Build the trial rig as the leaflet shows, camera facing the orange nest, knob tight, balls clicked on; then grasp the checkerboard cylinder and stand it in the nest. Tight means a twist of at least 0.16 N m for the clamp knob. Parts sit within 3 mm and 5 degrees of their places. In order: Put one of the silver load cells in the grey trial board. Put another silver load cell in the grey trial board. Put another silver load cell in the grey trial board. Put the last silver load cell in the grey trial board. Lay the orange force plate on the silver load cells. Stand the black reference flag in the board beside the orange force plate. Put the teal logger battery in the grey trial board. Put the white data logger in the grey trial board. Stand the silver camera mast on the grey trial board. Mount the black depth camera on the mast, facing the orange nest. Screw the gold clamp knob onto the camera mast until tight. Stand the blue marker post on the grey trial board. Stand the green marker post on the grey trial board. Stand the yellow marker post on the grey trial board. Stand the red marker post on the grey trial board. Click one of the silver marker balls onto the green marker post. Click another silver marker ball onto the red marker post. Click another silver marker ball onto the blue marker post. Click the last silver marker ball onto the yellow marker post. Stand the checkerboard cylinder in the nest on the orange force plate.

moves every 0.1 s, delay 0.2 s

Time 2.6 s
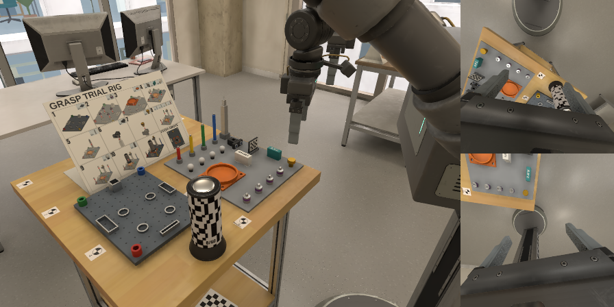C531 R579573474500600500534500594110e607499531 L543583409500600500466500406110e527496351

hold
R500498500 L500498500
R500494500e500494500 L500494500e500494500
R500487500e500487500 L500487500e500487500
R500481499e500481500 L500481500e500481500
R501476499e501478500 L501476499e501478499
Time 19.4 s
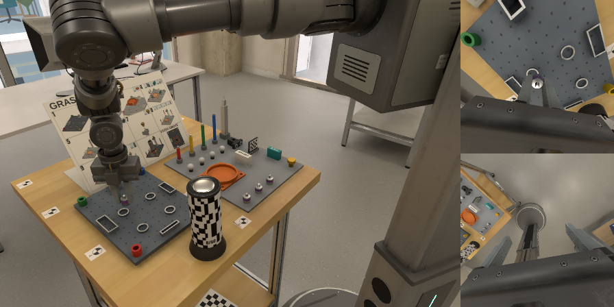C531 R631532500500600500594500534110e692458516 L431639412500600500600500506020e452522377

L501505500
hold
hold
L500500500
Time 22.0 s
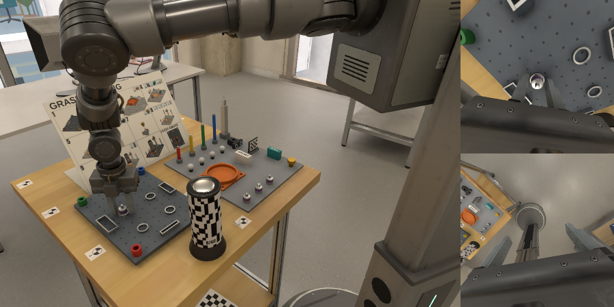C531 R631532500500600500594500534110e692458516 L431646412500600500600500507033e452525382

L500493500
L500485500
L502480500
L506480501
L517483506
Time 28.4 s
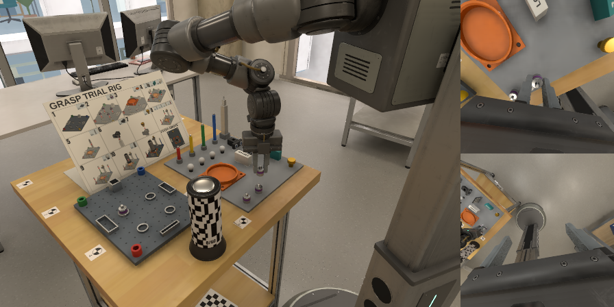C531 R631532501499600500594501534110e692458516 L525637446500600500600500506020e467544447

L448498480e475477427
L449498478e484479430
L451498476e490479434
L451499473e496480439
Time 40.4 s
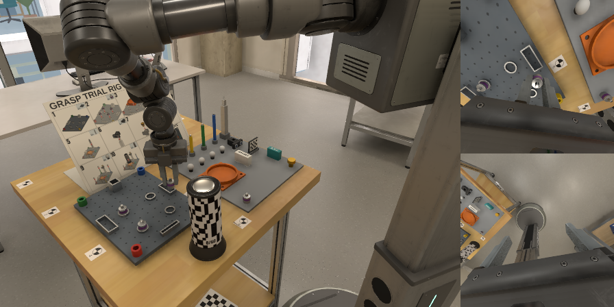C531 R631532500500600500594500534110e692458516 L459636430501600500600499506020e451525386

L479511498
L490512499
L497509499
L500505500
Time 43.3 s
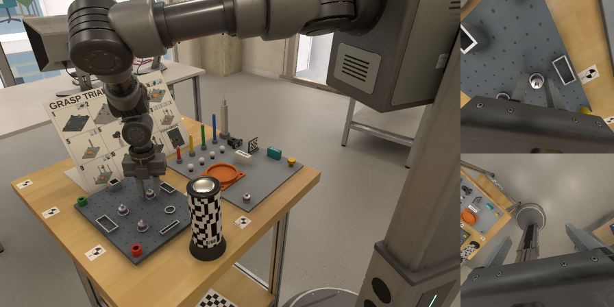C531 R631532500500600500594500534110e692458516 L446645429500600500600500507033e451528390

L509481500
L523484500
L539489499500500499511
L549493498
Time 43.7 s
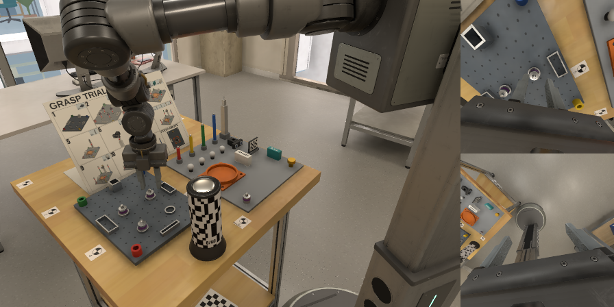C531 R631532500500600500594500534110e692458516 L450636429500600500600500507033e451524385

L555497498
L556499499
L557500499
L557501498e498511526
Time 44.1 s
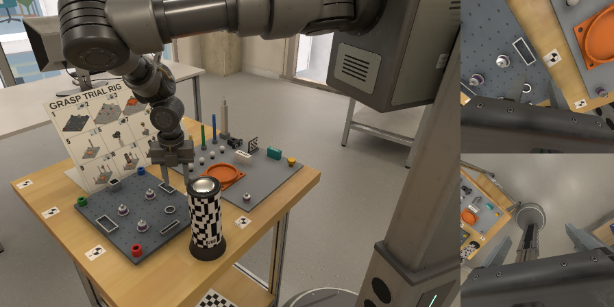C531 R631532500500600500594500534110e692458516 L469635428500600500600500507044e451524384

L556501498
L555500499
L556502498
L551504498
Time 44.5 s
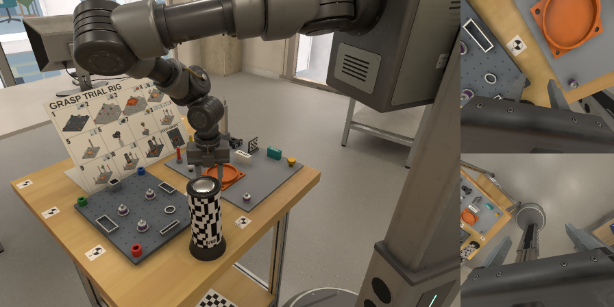C531 R631532500500600500594500534110e692458516 L493635427500600500600500507044e451529394

L543506499
L531509499
L520510499
L509508500
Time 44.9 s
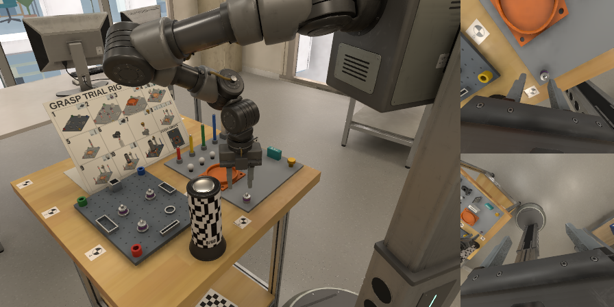C531 R631532500500600500594500534110e692458516 L513637426500600501600500506044e454541414

L503505499
hold
L500501500
hold
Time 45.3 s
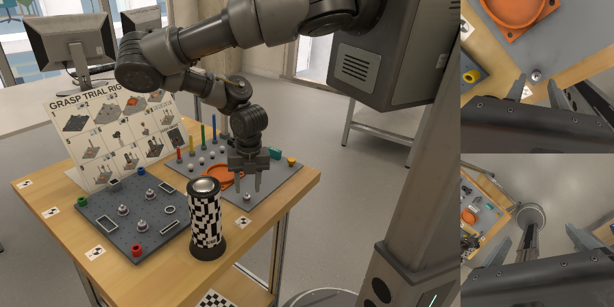C531 R631532500500600500594500534110e692458516 L517640426500600500600500507044e457546420

hold
L499506500
L499512500
L499515499
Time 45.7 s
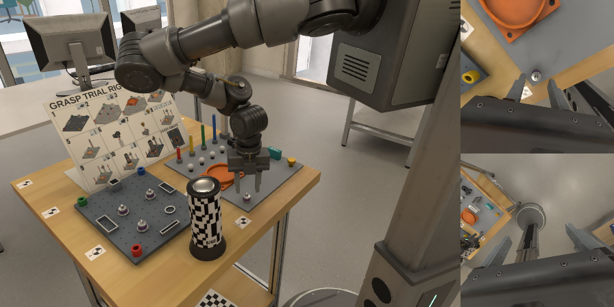C531 R631532500500600500594500534110e692458516 L517640426501600500600499507044e457547419

L499513500
L500509500
L500505500e502500503
Le501500505
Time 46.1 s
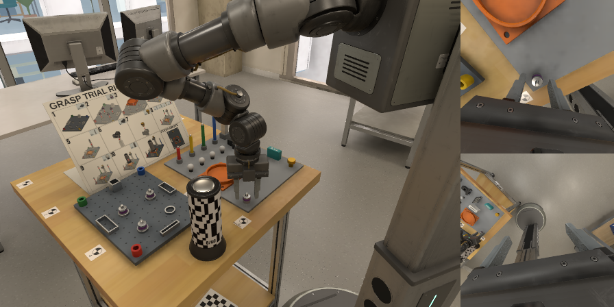C531 R631532500500600500594500534110e692458516 L516646426500600500600500507044e458549417

hold
hold
L500500499500500500460
L500500500500500500460
L500500500500500500460
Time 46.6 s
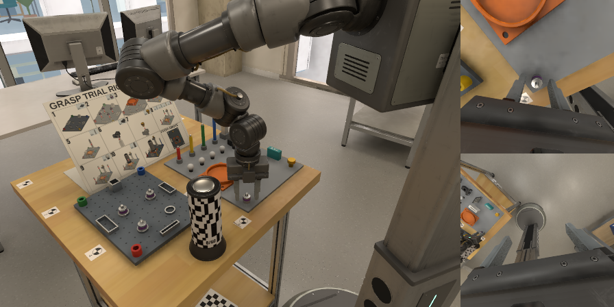C531 R631532500500600500594500534110e692458516 L516647426500600500600500507044e458549418

L500500500500500500465
hold
hold
hold
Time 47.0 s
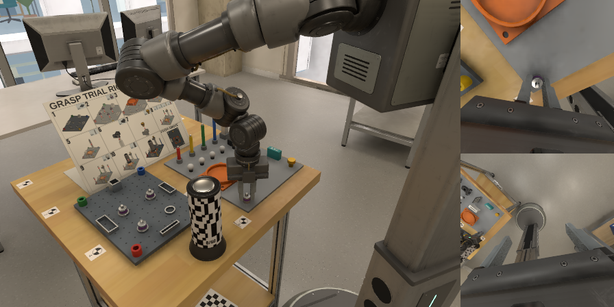C531 R631532500500600500594500534110e692458516 L516647426500600500600500507021e458549417

hold
L500494500
L500489500
L500486500
L500488500
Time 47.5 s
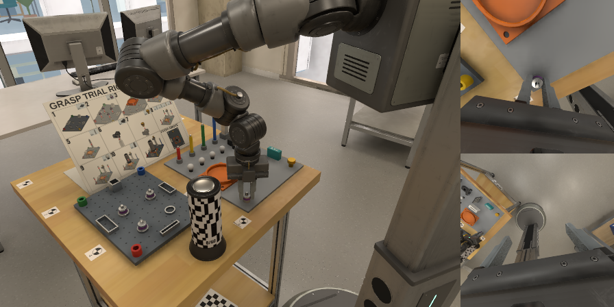C531 R631532500500600500594500534110e692458516 L516645426500600500600500507020e458549418

L500491500
L500495500
hold
hold
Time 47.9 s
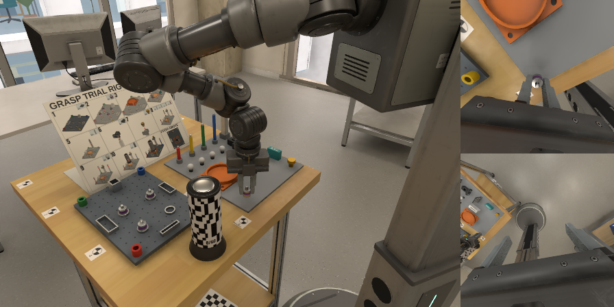C531 R631532500500600500594500534110e692458516 L516641426500600500600500507020e457546419

hold
L496495499
L488491497
L473489494
L460491490
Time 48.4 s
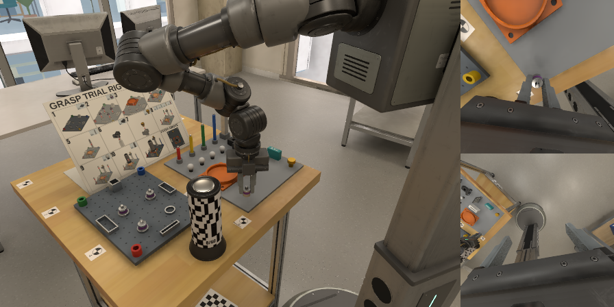C531 R631532500500600500594500534110e692458516 L515639426500600500600500507020e456544417

L451493487
L448496487
L446497487
L447497488500500501500
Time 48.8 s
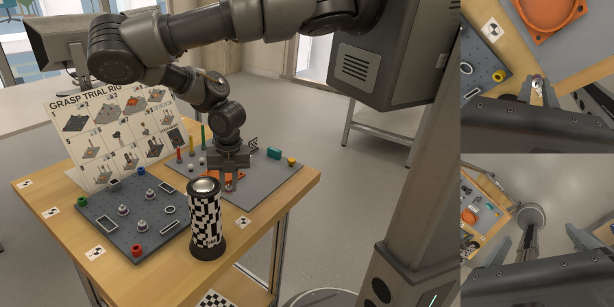C531 R631532500500600500594500534110e692458516 L501636422500600500600500507020e451534398

L449498488
L450500489
L457504490
L466508492
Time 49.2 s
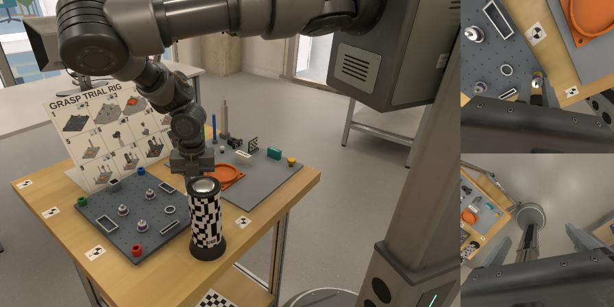C531 R631532500500600500594500534110e692458516 L478635417500600500600500507020e452524379

L479511495
L491512498
L498510500
L500505500
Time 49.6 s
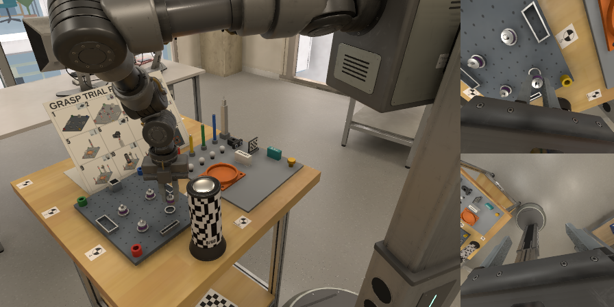C531 R631532500500600500594500534110e692458516 L463638414500600500600500507020e453522375

hold
hold
L501500500
hold
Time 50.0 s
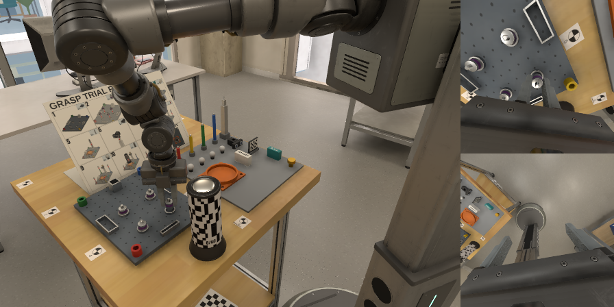C531 R631532500500600500594500534110e692458516 L462641414500600500600500507020e453523376

hold
L500500500
L500502500
L500504500
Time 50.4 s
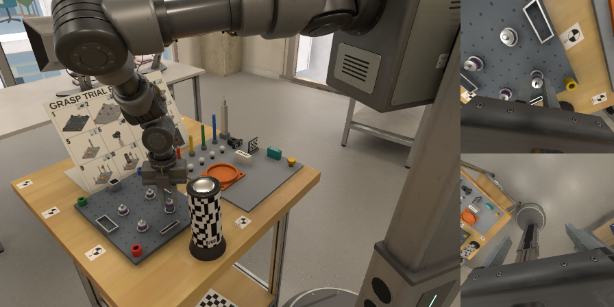C531 R631532500500600500594500534110e692458516 L463641414500600500600500507020e453523376

L500506500
L500508500
L500507500
L500505500
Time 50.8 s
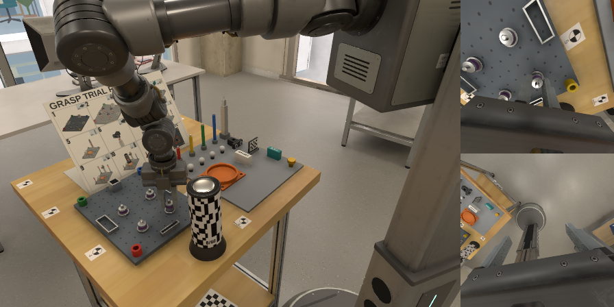C531 R631532500500600500594500534110e692458516 L462643414500600500600500507020e453524377

hold
hold
hold
hold
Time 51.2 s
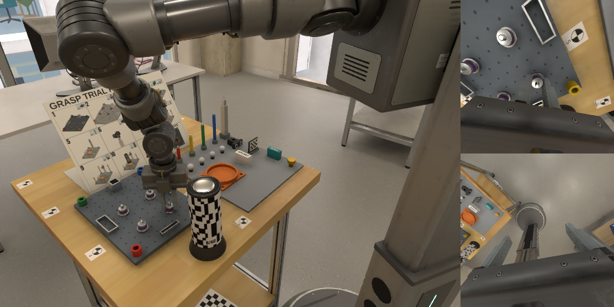C531 R631532500500600500594500534110e692458516 L462645414500600500600500507020e452525378

L500502500500500499515
L500502500500500500513
hold
hold
hold
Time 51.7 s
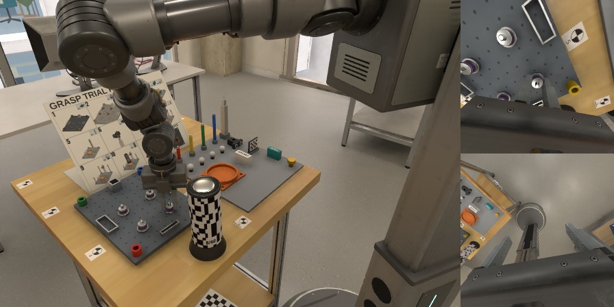C531 R631532500500600500594500534110e692458516 L462645414500600500600500507027e452525378

hold
hold
hold
L501492500
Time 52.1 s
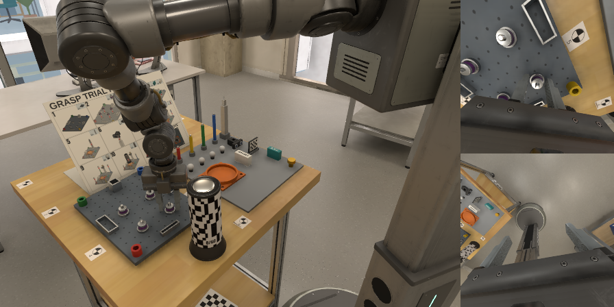C531 R631532500500600500594500534110e692458516 L462645414500600500600500507033e452525379

L501484501
L505480506500497500500
L511480514500493500540
L519485524500487500540
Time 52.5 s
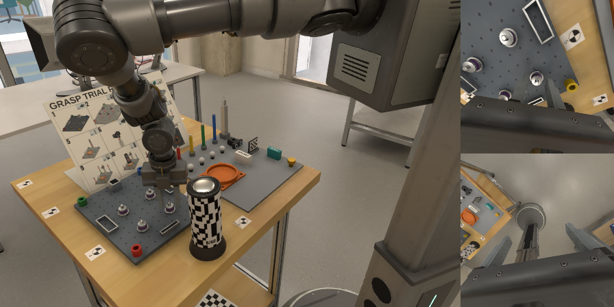C531 R631532500500600500594500534110e692458516 L463641414500600500600500507033e453523377

L526490534500483500540
L529496538499481499540e494513540
L530500540500481499540e495513547
L529502538500481500532
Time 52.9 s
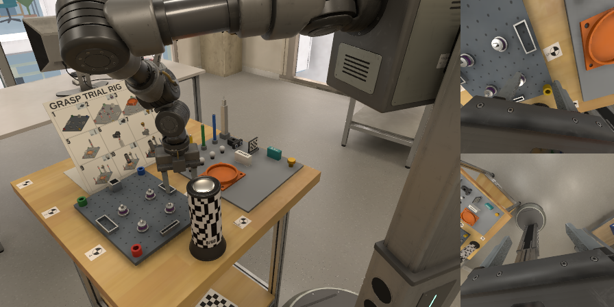C531 R631532500500600500594500534110e692458516 L472635425500600501596500527070e452524381

L531502537500480500500
L530503538500480500500
L530504538500480500500
L528507535499482500500
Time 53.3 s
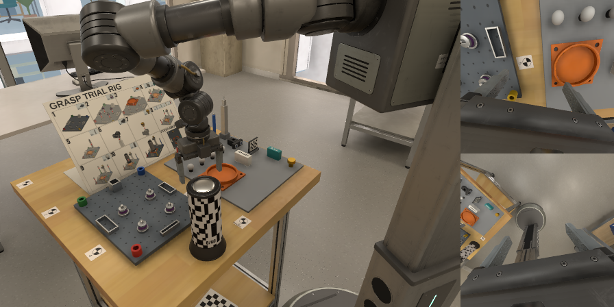C531 R631532500500600500594500534110e692458516 L484636441500600500585500553110e451530401

L525509531500484500500
L518512522500489500500
L511513513500493500500
L505510506
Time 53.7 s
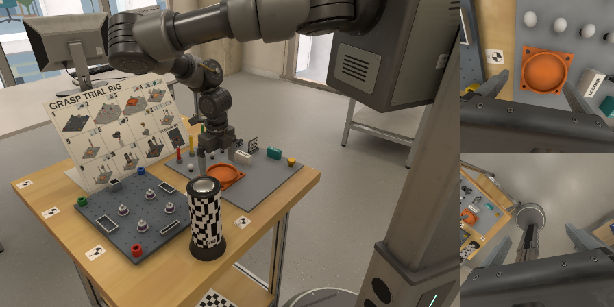C531 R631532501500600500594500534110e692458516 L496640456500600500568500573110e455538423

L502506502
hold
L500501500500499500500
hold
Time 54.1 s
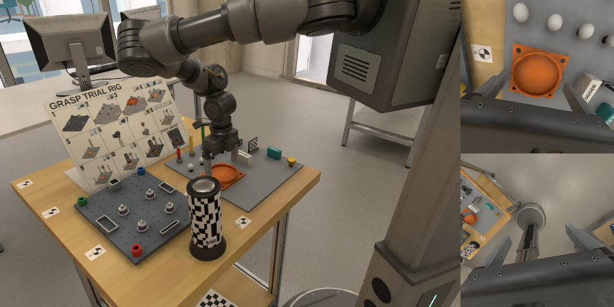C531 R631532500500600500594500534110e692458516 L498643458500600500566500575110e457541426

L500500500500500500500
hold
L499503499
L498507498
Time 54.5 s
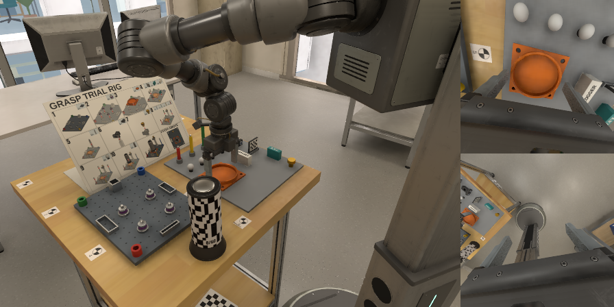C531 R631532500500600500594500534110e692458516 L498643458500600500566500575110e457541426

L499509499500499500500
L500508500
L500506500
hold
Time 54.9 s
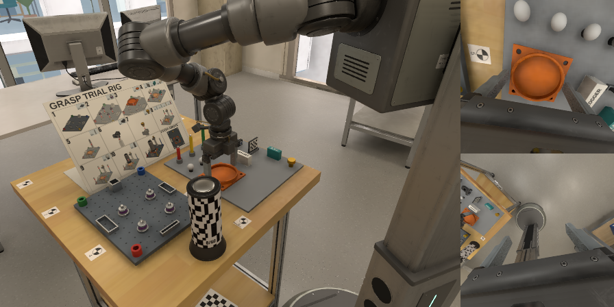C531 R631532500500600500594500534110e692458516 L497646457500600500565500576110e457542425

L500501500
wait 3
L500500500500500500460
L500500500500500500460
L500500500500500500460
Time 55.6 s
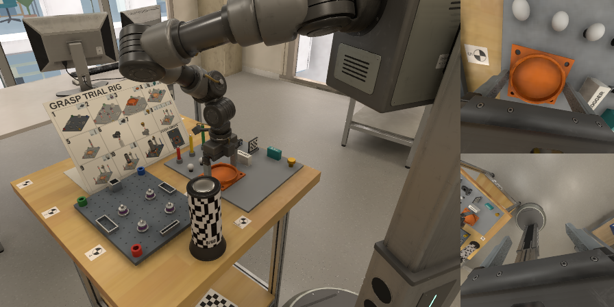C531 R631532500500600500594500534110e692458516 L497648457500600500565500576110e457543425

L500499500500500500460
L500499500500500500490
L500499500500500500490
L501499500500500500490
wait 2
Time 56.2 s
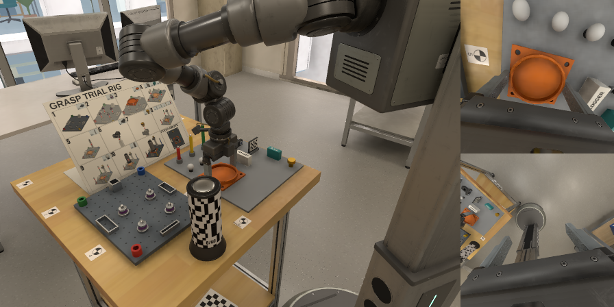C531 R631532500500600500594500534110e692458516 L497648457500600500565500576105e457543425

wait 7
L500492500
L500485500e497490500
L500481500e496486500
L500482499
L500487499
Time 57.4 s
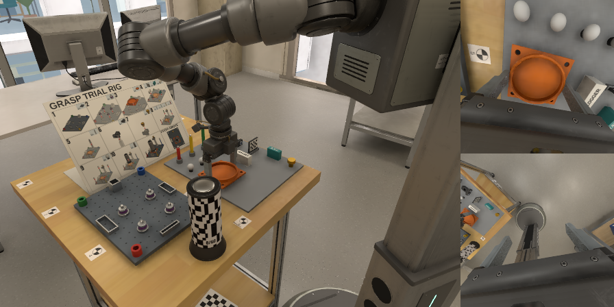C531 R631532500500600500594500534110e692458516 L497644458500600500565500576105e456540425

L501493500
hold
hold
L500499500
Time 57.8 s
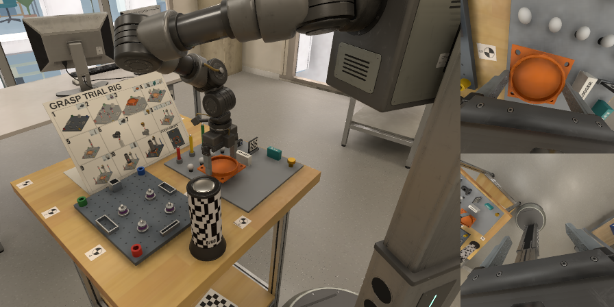C531 R631532500500600500594500534110e692458516 L497639457500600500565500576105e456538425

hold
L499498499
L495496495
L489494489
L478492479
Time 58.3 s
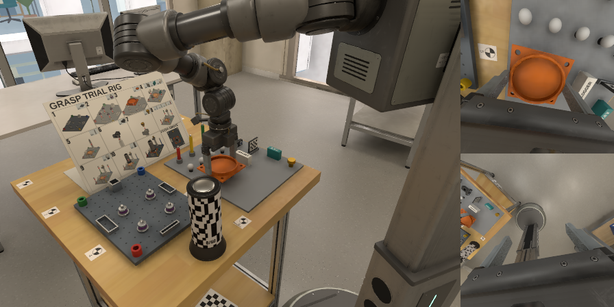C531 R631532500500600500594500534110e692458516 L497639457500600500565500576105e456538425

L467491470
L461491465
L460492463
L460492464
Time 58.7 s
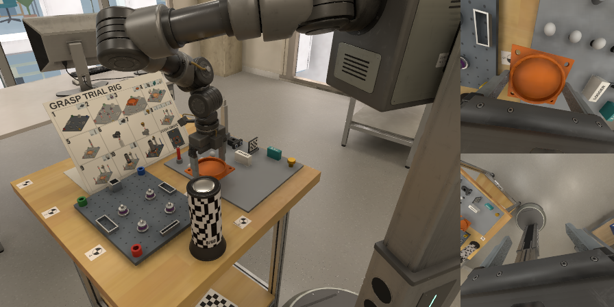C531 R631532500500600500594500534110e692458516 L486636448500600500565500576105e452533412

L460491464
L461491465
L460492464
L460493464
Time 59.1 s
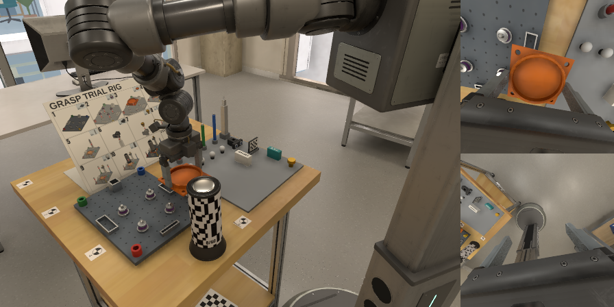C531 R631532500500600500594500534110e692458516 L467632431500600500565500576105e451524385

L462495465
L467500470
L475504478
L485508487
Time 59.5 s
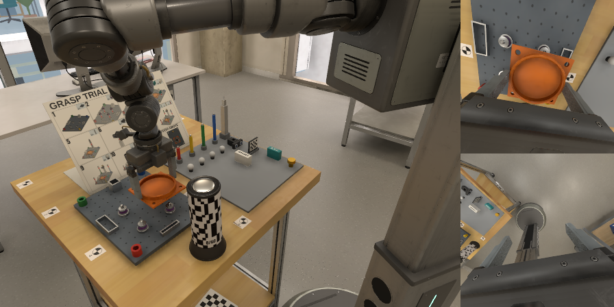C531 R631532500500600500594500534110e692458516 L452631418501600500565500576105e453520374

L493510494500499501500
L498509498
L500505500
hold
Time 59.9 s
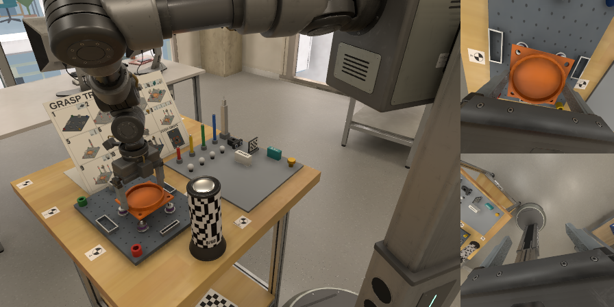C531 R631532500500600500594500534110e692458516 L446635413500600500565500576105e454519372

hold
L501499500
hold
hold
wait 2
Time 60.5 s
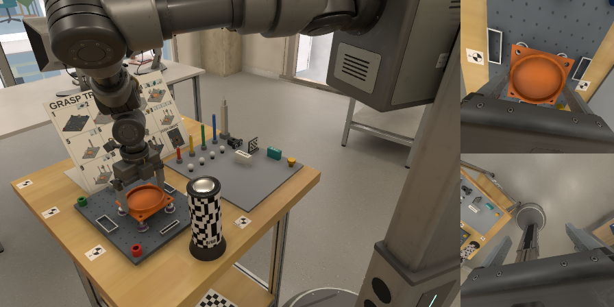C531 R631532500500600500594500534110e692458516 L446636413500600500565500576105e454520373

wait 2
L500503500500501500500
L500507500
L500509500
L500508500
L500506500
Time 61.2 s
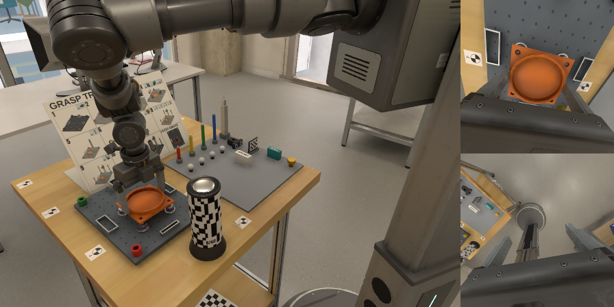C531 R631532500500600500594500534110e692458516 L446638413500600500565500576105e453520374

L500503500
L501501500
hold
hold
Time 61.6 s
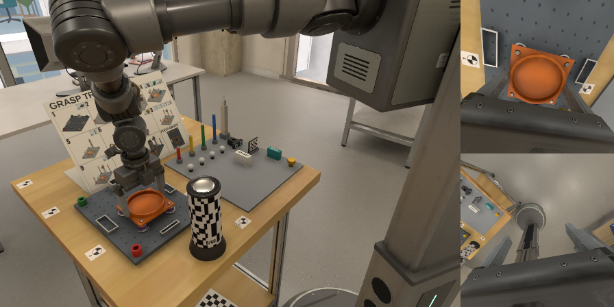C531 R631532500500600500594500534110e692458516 L446640413500600500565500576105e453522375

hold
L500502500500500500514
hold
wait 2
L500500500
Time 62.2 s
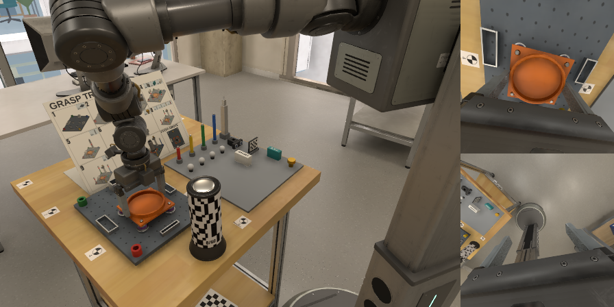C531 R631532500500600500594500534110e692458516 L446640413500600500565500576105e453522375

hold
hold
L500493500
L501486501
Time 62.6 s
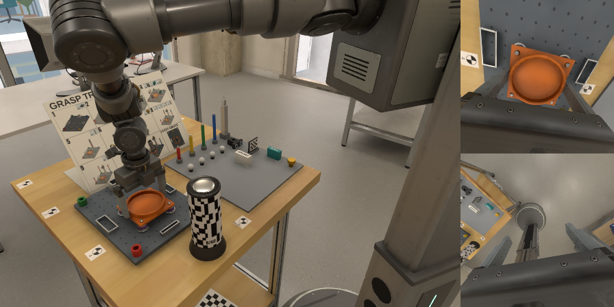C531 R631532500500600500594500534110e692458516 L446641413500600500565500576110e453522375

L506483507
L514483515
L525487526
L534491536500500500462
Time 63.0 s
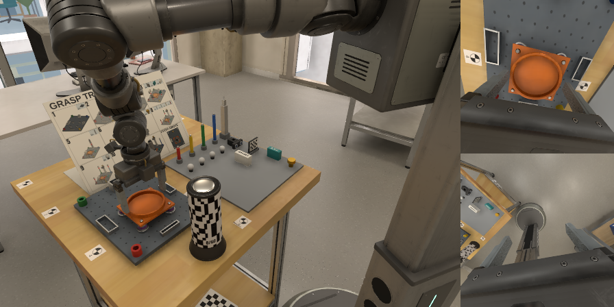C531 R631532500500600500594500534110e692458516 L448635415500600500565500576110e453520373

L538495541
L539497542e493512539
L539498542e494510547
L538498541
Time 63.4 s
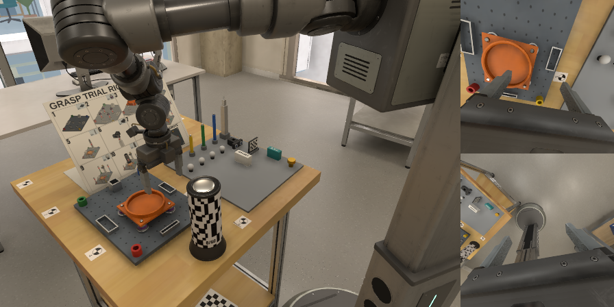C531 R631532500500600500594500534110e692458516 L460632427500600500565500576092e452523381

L540499541
L540499541500501499500
L540498542
L539498541e510509558
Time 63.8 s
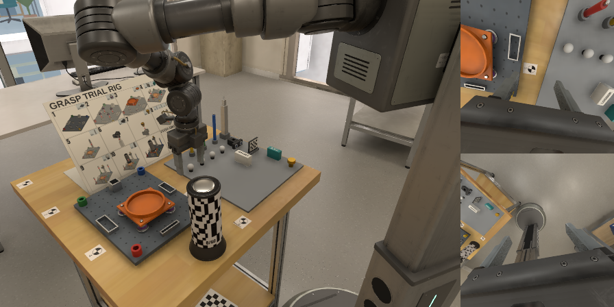C531 R631532500500600500594500534110e692458516 L479631447500600500565500576072e451529407

L539498542
L539498542
L539498541
L540498541
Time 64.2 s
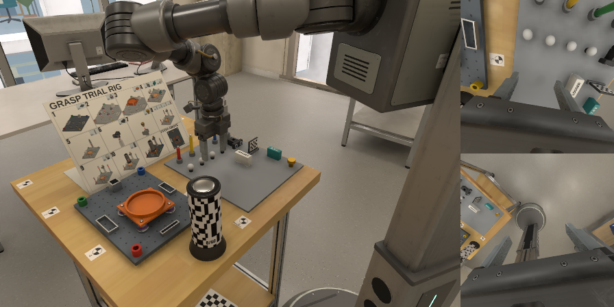C531 R631532500500600500594500534110e692458516 L494630462500600500566499575072e455532426

L540498541
L539499541
L535502538500501500500e532503544
L530505532
